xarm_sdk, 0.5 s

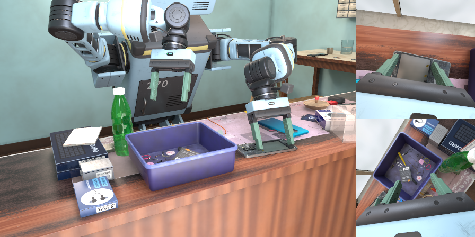R 574 -186 167, 31 -30 -90, -69 -72 0, 76. L 689 77 23, 46 -7 -88, -15 -99 0, 86. Camera 1304 -478 366, -87 38 -31, 41 91 -4
right.set_servo_cartesian([573.7, -186.3, 167.4, -180.0, -25.2, -43.9])
right.set_gripper_position(590)
left.set_servo_cartesian([689.0, 77.1, 22.9, 180.0, -27.9, -8.9])
left.set_gripper_position(667)

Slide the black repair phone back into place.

right.set_servo_cartesian([574.6, -186.3, 167.0, -180.0, -25.2, -43.9])
left.set_servo_cartesian([704.1, 95.0, 15.9, 180.0, -27.8, 6.6])
left.set_gripper_position(666)
